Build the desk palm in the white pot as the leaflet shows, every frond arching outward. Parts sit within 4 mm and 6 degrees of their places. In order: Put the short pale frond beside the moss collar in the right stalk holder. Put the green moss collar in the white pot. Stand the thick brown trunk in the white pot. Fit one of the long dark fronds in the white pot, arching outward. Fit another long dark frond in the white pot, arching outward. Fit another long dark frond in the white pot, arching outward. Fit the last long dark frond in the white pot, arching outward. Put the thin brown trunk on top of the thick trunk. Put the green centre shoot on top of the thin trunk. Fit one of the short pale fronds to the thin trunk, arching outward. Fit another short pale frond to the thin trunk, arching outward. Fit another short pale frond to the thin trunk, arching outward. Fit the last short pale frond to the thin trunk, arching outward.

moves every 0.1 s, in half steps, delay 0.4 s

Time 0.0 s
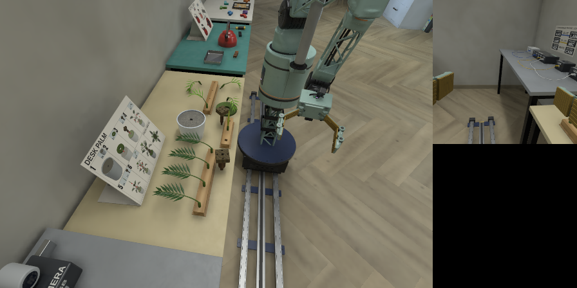C547 R579640381466517408406503535176e609510437

hold
B500498500
B500493500
B500485500
B500477500
B500470500
B500463499
B500456499
B499450499
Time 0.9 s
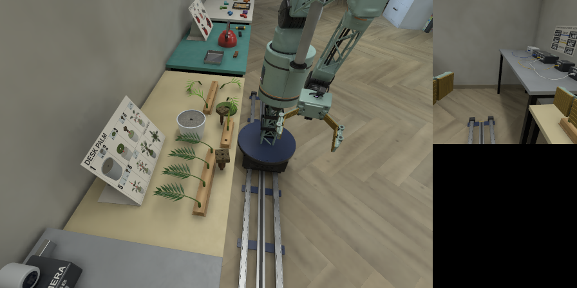C547 R580640384466517408406503535176e610510440

B499445500
B500441499
B500437499
B500433499
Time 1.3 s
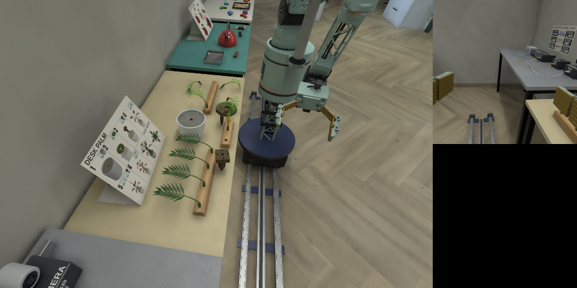C547 R581640398466517408407503535176e612510454

B500431500
B500429499
B500429499
B500429499
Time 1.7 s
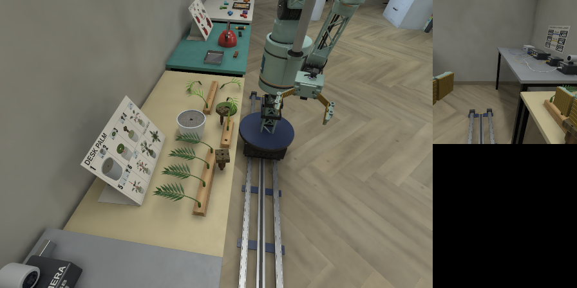C547 R584640422465517408407503536176e615510478

B500430499
B500431499
B500434499
B500437500
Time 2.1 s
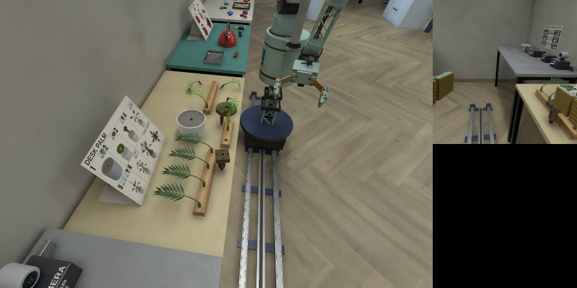C547 R588640451465517408407503536176e619510506

B500441500
B501446499
B501452499
B500458499
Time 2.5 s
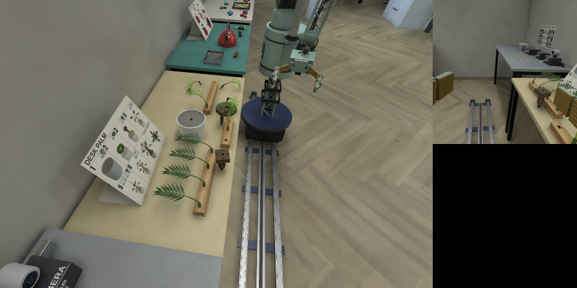C547 R592640479465517408407503536176e622510534

B500464500
B500471500
B500479500
B500487500
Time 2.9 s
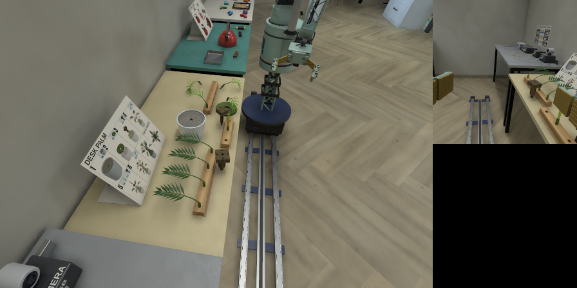C547 R594640502465517408407503536176e625510557

B500494500
hold
hold
hold
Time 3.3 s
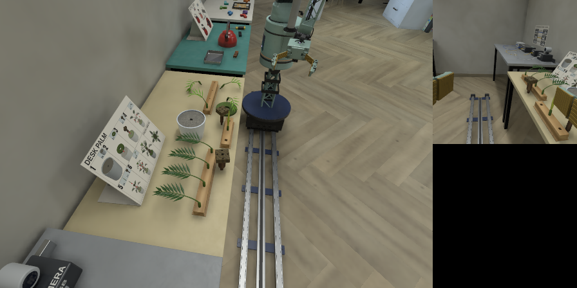C547 R597640514465517408407503536176e627510569

hold
hold
R487512507503502500460
R472524516507504500460
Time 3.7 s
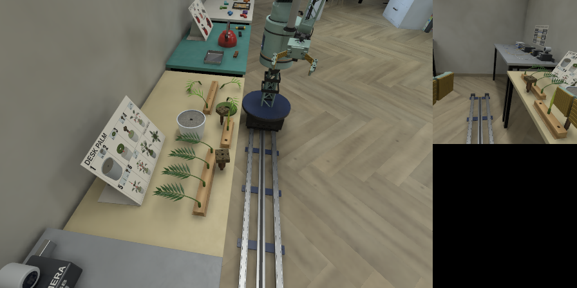C547 R597640516465517408407503536176e627510571

R459534524510504500460
R454540527514506501460
R442552533519510502460
R432560539524512501460
R426564544530514500460
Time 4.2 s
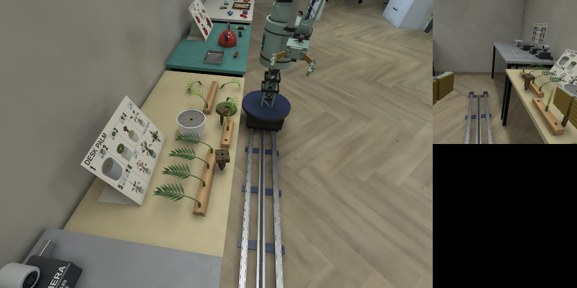C547 R594643517464519409407503538171e625511570

R425564545534516501460
R425564545536518502460
R425564545537520501460
R425564545537520501460
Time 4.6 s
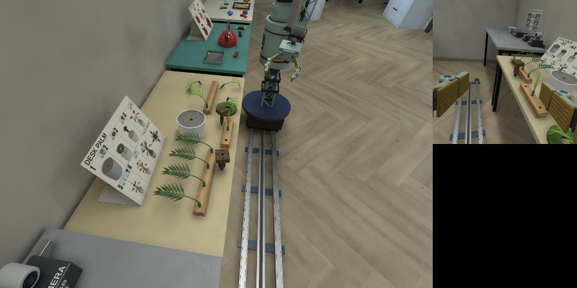C547 R583653524458529414410497543127e617513569

R427562545538520499460
R425564545540520500468
R426562544539520502500
R429562544536518500500
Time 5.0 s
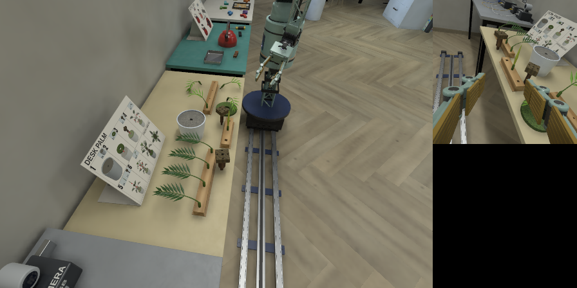C547 R567666533449546427415485550070e607512570

R431558543531516499500
R437550540527514501500
R446546534523512500500
R454540527517510501500
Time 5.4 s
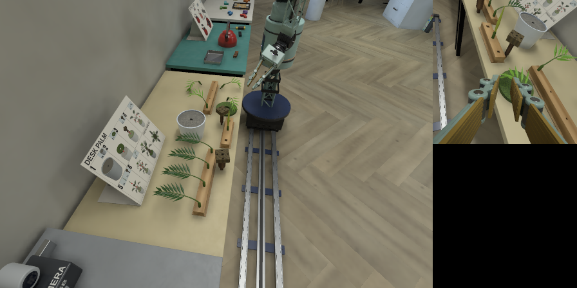C547 R552679543440560447422471555024e599512571

R459534524513508500500
R468528518510506500500
R475520516507504500500
R488510509504502501500
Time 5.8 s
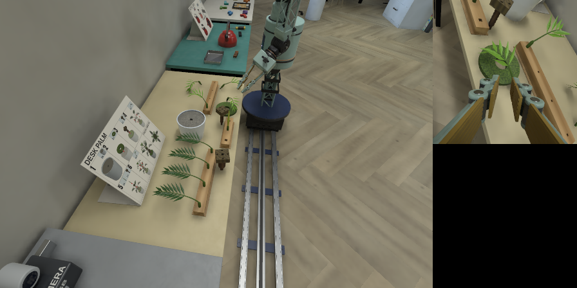C547 R538691551436568464427460555024e590516571

R495504504
hold
R500500500
R498502499
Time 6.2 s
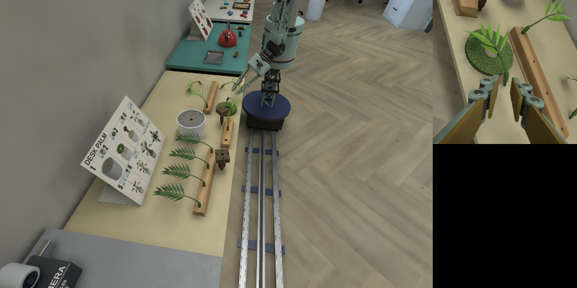C547 R531697555435570472429456555024e584520570

R488512493
R475526486
R468536486503500500500
R470534487
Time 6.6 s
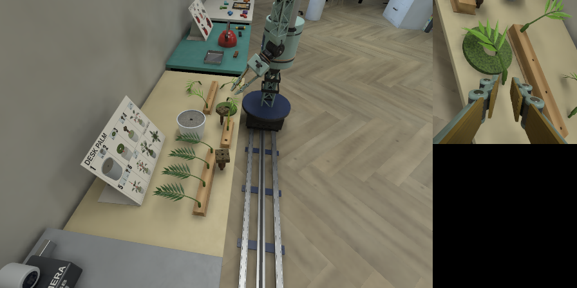C547 R531697555435570472429456555024e584520570

R476526489
R483518492
R491512495
R494506498
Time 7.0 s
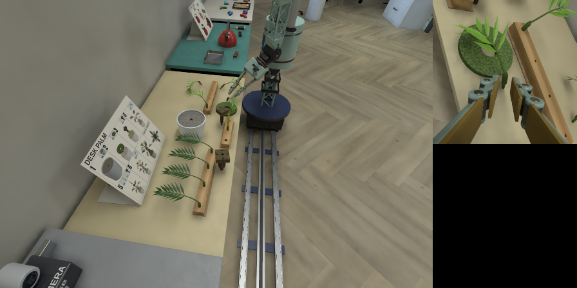C547 R526703553434571474429455555024e580524569

R497502498
hold
R500498500498500499477
R500500500
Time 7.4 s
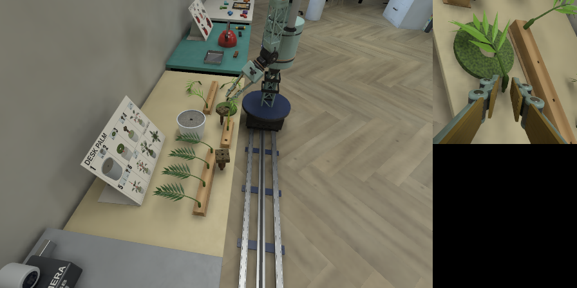C547 R523706552435571474429455554024e576528568

R500500500
hold
hold
hold
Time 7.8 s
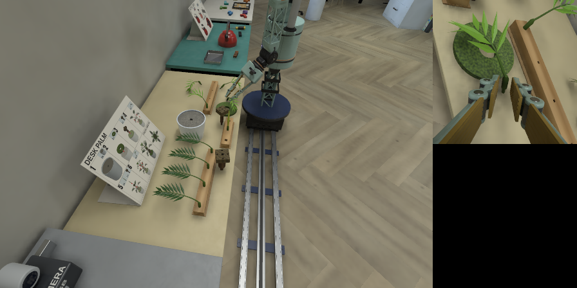C547 R522706551435571473429456555024e576529569

hold
R500494500
R500488500
R500480500
R500474500
R500466500
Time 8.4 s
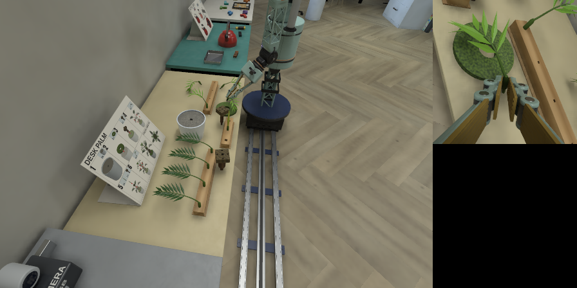C547 R522706551435571473429456555011e575529569

R500462500
R500474500502500501500
R500490500
hold
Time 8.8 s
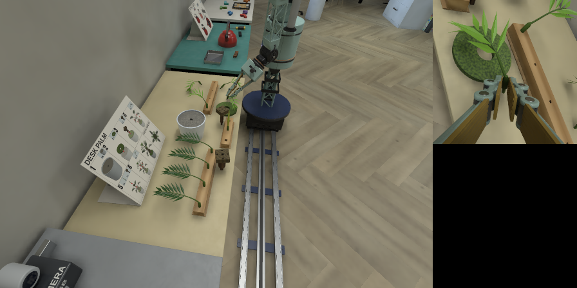C547 R522703551435571473429456555011e576525570

R500500500
R499498502497500500500
R490492500494504501500
R478484499490508500500
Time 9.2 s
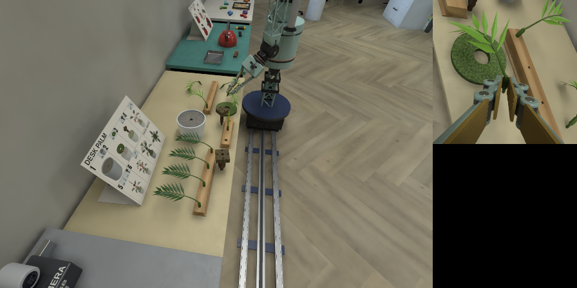C547 R522697551435571473429455554011e577519573

R468478498484512498500
R463476499480516497500
R460480497477518497500
R458484495474522498500
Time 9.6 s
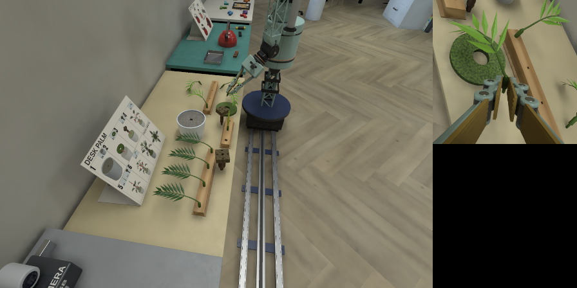C547 R522697551434570473430456556011e577520573

R454488495471524498500
R452490496471524498500
R454494495471522498500
R454498495471522498500
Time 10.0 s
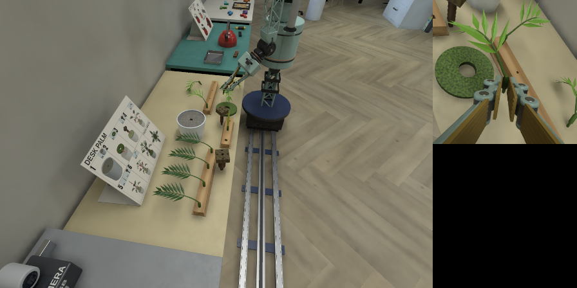C547 R514692551433568471436466568011e571517576

R455500493474520498500
R459502494478518499500
R462508496482514501500
R467516497484512501500
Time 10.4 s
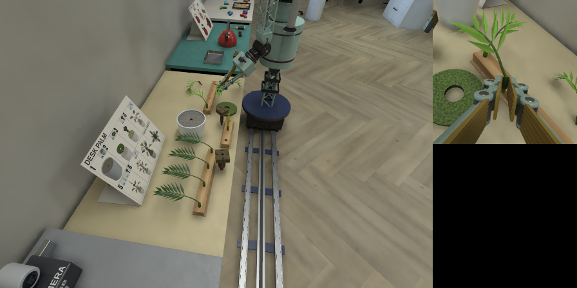C547 R505690550429564470448482584011e565518577

R480526497
R496528499497502500500
R503520500
hold
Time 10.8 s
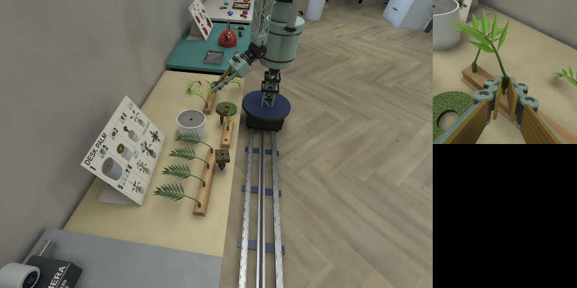C547 R496691549426560469460497592011e560522578

hold
hold
hold
R497502500
